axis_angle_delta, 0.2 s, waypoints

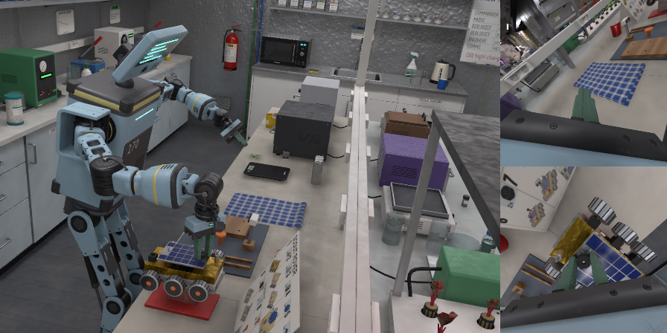R 527 -538 184, -3 0 -100, -61 -79 2, 25. L 447 386 212, 73 -61 -31, -63 -43 -64, 0. Base. Camera 843 -1728 953, -16 92 -37, 98 20 9

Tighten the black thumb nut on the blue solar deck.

right position: 0.1 0.1 0.1; rotation: -0.04 -0.02 -1.00 28.5; gripper: 1.8
left position: -0.1 0.0 0.0; rotation: 0.04 -0.08 -1.00 0.7; gripper: 0.0
base: 0.0 0.1 0.0
